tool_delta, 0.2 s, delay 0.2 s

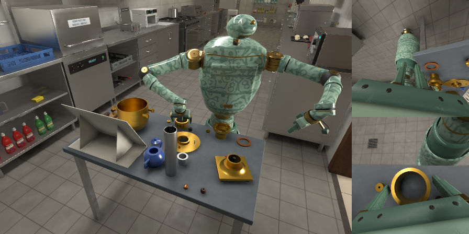R 43 752 1177, 9 87 49, 98 0 -19, 110. L 629 641 915, -24 86 45, -88 1 -48, 21. Base. Camera 788, 0 52 85, 100 0 0

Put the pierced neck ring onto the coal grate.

R495500509500499500500 L500500500 B500500500
